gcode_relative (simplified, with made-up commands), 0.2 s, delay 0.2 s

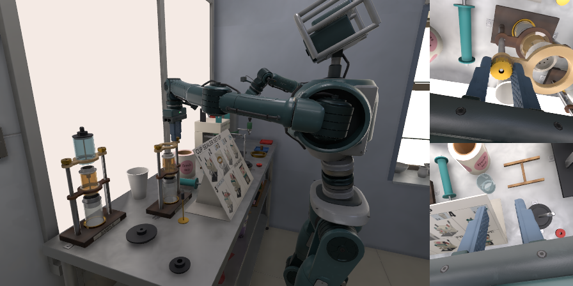R 421 -327 362, 57 0 -82, 1 -100 1, 35. L 600 28 279, 0 -1 -100, 5 100 -1, 27. Base. Camera 113 872 508, 34 -91 -26, -94 -35 0

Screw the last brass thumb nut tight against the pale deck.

T2 G91 G1 X0.0 Y0.0 Z0.0 A0.0 B0.0 C-0.5 S21.3
